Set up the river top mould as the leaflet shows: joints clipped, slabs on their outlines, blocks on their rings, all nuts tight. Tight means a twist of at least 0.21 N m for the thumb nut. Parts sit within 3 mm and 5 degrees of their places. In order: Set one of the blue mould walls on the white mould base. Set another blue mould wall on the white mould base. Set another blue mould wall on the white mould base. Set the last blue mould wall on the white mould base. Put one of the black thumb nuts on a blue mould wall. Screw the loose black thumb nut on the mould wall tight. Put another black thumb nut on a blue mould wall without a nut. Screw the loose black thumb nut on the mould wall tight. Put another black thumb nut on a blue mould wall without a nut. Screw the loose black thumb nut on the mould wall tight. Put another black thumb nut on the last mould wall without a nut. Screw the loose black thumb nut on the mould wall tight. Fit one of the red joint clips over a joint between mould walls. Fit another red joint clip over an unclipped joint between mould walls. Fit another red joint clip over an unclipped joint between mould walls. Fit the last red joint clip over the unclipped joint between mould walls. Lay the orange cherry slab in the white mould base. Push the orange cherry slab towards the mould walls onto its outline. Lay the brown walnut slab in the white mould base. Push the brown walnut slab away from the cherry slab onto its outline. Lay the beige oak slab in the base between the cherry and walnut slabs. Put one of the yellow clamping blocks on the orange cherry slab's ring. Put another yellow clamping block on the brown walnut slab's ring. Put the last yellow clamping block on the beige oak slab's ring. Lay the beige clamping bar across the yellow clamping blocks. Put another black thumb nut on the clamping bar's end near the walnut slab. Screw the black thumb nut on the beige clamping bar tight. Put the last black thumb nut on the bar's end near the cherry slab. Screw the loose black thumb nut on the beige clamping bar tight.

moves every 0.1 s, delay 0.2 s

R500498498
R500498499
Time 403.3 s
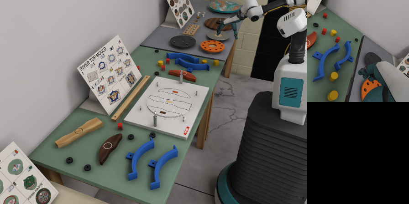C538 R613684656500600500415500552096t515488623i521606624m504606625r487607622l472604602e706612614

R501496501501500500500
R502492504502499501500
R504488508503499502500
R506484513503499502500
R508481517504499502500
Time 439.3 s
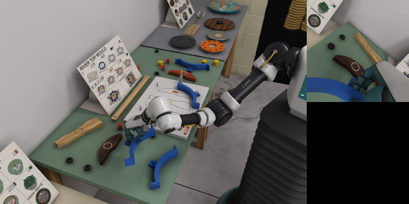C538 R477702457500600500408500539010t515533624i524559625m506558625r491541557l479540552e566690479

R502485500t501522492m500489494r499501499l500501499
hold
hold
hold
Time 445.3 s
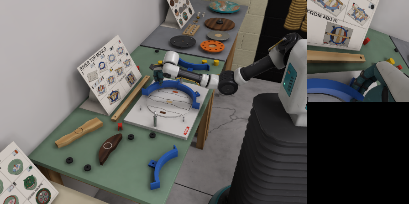C538 R506723587500600499456501590010t514533624i523559625m505557625r490543556l478542551e591693539

hold
R501499499500501500500
R500501500499502500500
R500503499499502500500
R500504499i499493498m501487493
R501503499
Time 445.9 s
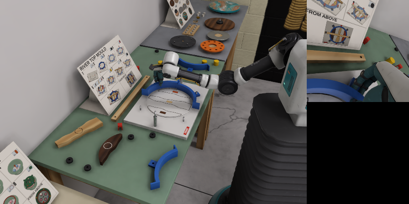C538 R505725587500600498458502591010t514533624i523559625m505557625r490543556l478542551e591693539

R502501498
hold
R502498496
hold
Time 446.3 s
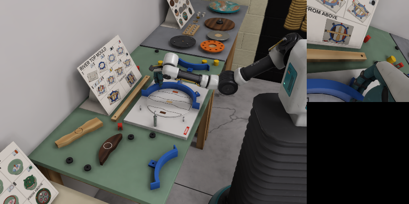C538 R506726587500600498458502591010t515533624i523559625m507558625r490543556l478542551e591693538

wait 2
Rt499511497i500496499m499493497
R501498497t500499500i500499500m500499500
Rt500498500i500502500m500502500
R501496497t500496500i500504500m500504500
R501491498501500500500t500494500i500506500m500506500r500499502l500499501
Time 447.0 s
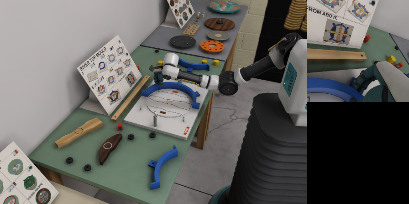C538 R506725586500600498458502591013t515532624i524560626m507560625r490543556l478542551e591693538

R501484498t500496500i500506500m500506500r500498506l501497503
R501479499i500503500r500499504l500499504
R501477499501500500500m500502500r500499503l500499503
R501484500m499500500r500499505l501499505
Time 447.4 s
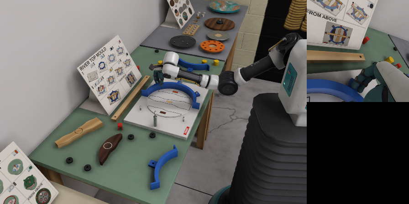C538 R506720586500600499458501591024t515527624i524567626m507567625r490541560l478540554e590693538

R501492499501500500500
Rr500500504l501500504
R501498499l500500502
Rr500500501
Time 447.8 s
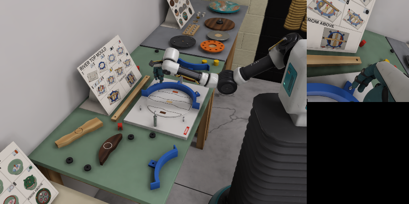C538 R506717586500600500458500591024t515527624i524567626m506567625r490540565l479539559e590692538

hold
hold
R502498500
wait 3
R502486499t500495500i500504500m500505500
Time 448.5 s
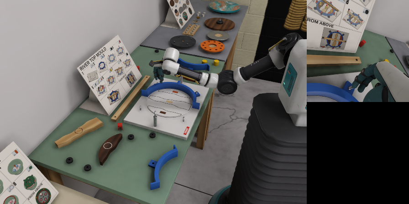C538 R506717586500600500458500591024t515527624i524567626m506567625r490540566l479539560e590692538

R503474502500501500500
R509462511500504500500i500504500
R518462520500508500500
R527472531500512500500
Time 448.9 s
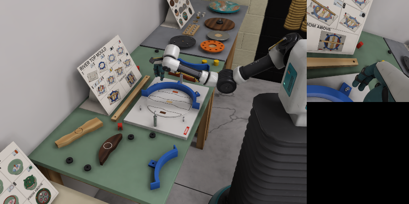C538 R508708589500600500461500592033t515523624i524571626m506571625r490540566l479539560e589690540

R534485538500515500500
R537495542500516500500
R537497542500516500500
R537498542500516499500
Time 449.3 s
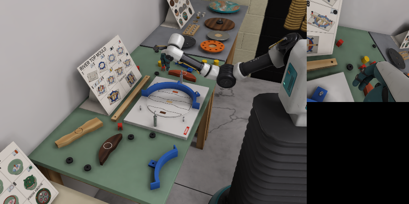C538 R519703602500600500477500597034t515522624i524571626m506572625r490540566l479539560e593689551

R537498543501516499500
R538498543501516500500
R538498542500516500500
R538498542500516500500
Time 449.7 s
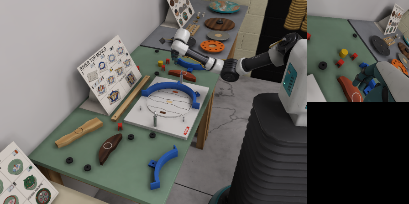C538 R535703621500600500501500600034t515522624i524571626m506572625r490540566l479539560e601688563

R537498542500516500500
R537498542500516499500
R537499542500516499500
R535508540501516500500
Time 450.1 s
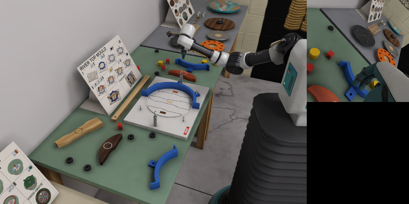C538 R549703638500600499523501597034t515522624i524571626m506572625r490540566l479539560e609683574

R531518535501514500500
R523532524500510500500
R513540512500505500500
R505539503
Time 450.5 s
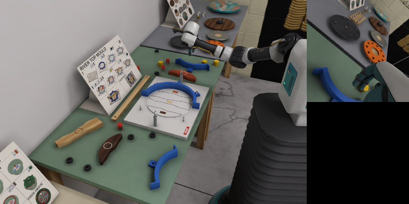C538 R560712651500600499539501592034t515522624i524571626m506572625r490540566l479539560e614680580

R502529499
R501515498
hold
R501499499
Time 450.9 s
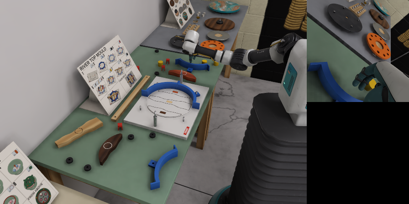C538 R560723651500600499539501592034t515522624i524571626m506572625r490540566l479539560e615683577

hold
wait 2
R500500499
R500503499
R500504499
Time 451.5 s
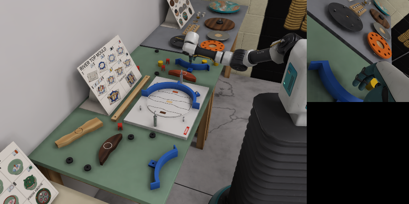C538 R560723651500600500539500592034t515522624i524571626m506572625r490540566l479539560e614683577

R501504498
R501503498
R501504498
R501503499
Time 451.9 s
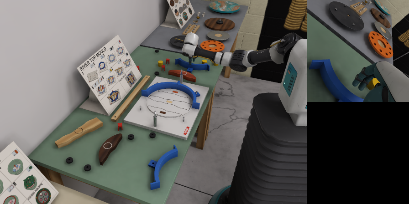C538 R560725651500600500539500592034t515522624i524571626m506572625r490540566l479539560e614684576

R501503499
R501503499
R502504499
R502503499
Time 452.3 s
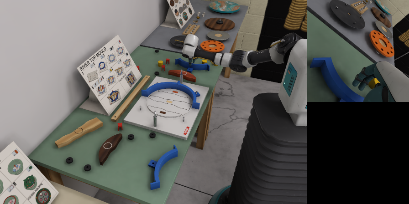C538 R560728651500600500539500592034t515522624i524571626m506572625r490540566l479539560e613684576

R502503499
R501503498
R501502498
hold
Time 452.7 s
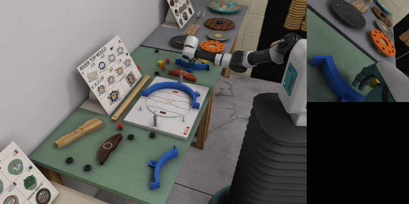C538 R560730651500600500539500592034t515522624i524571626m506572625r490540566l479539560e613685575

R501499499
hold
hold
Rt500506500i500494500m500495500
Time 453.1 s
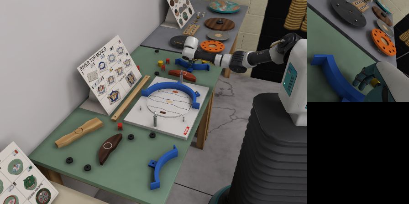C538 R560731651500600500539500592034t515522624i524571626m506572625r490540566l479539560e613685575

hold
Rt500506500i500494500m500495500
Rt500505500i500493500m500495500
Rt500504500i500494500m500495500
Rt500504500i500493500m500495500
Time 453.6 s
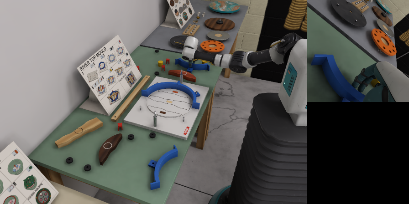C538 R560731651500600500539500592020t515529624i524564626m506566625r490540566l479539560e613685575

Rt500504500i500498499m500495500
Rt500499500m500495500
Rm500495500
Rt501509497i499493498m500497498r500500499l500500499
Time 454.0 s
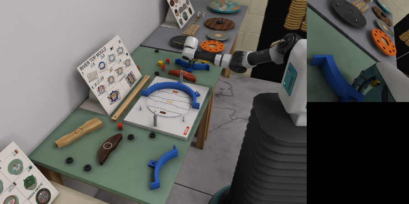C538 R560730651500600500539500592014t515532625i524560626m506561626r490540566l479539560e613685575

Rt502519494i498490497m500495496r500500497l501500498
Rt503526491i498488496m500492495l501500497
R501495499t502524491r500500497
R501484499t502523492i498488496m499491496r500500497l501501497
